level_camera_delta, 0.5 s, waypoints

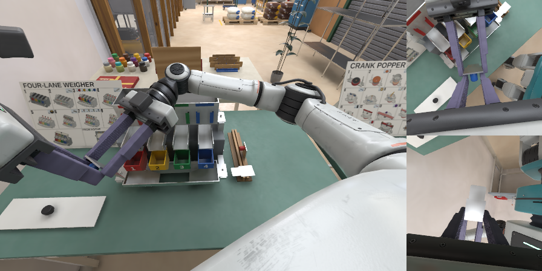R -199 257 172, -52 26 -81, 84 0 -54, 46. L -212 255 150, 14 97 21, 84 0 -54, 30. Base. Head -27 46. Camera 1361, 0 72 69, 100 0 0

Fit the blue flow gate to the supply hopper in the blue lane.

R500500500500500500494 L500500500500500500488 B500500500
